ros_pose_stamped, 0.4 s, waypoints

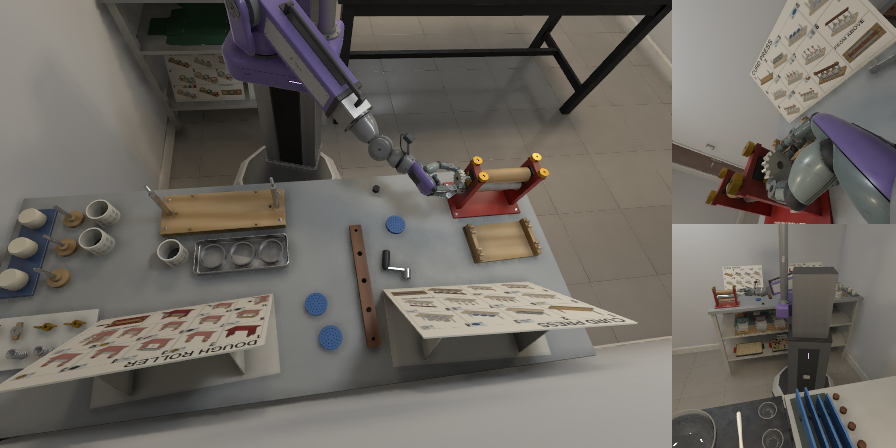R 382 621 989, -27 96 0, 94 26 -23, 34, tips 14 19 122, 23 68 123, 6 69 123, -8 28 64, -17 31 56. Base. Camera 933 317 1705, -44 -1 -90, -16 98 7
pose: {position: {x: 0.3822, y: 0.6212, z: 0.9892}, orientation: {x: -0.490, y: -0.510, z: -0.359, w: 0.609}}
gripper: {position: 0.0344}
thumb: {thumb_x: 0.0145, thumb_y: 0.0191, thumb_z: 0.1218}
index: {index_x: 0.0233, index_y: 0.0683, index_z: 0.1231}
middle: {middle_x: 0.0060, middle_y: 0.0689, middle_z: 0.1228}
ring: {ring_x: -0.0077, ring_y: 0.0284, ring_z: 0.0642}
little: {little_x: -0.0169, little_y: 0.0308, little_z: 0.0563}
base: {forward: 0.0000, left: 0.0000, turn_left: 0.000}

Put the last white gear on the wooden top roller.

pose: {position: {x: 0.3805, y: 0.6255, z: 0.9890}, orientation: {x: -0.490, y: -0.510, z: -0.359, w: 0.609}}
gripper: {position: 0.0198}
thumb: {thumb_x: 0.0166, thumb_y: 0.0385, thumb_z: 0.1172}
index: {index_x: 0.0220, index_y: 0.0576, index_z: 0.1210}
middle: {middle_x: 0.0055, middle_y: 0.0603, middle_z: 0.1204}
ring: {ring_x: -0.0080, ring_y: 0.0286, ring_z: 0.0640}
little: {little_x: -0.0169, little_y: 0.0308, little_z: 0.0565}
base: {forward: 0.0000, left: -0.0002, turn_left: 0.000}
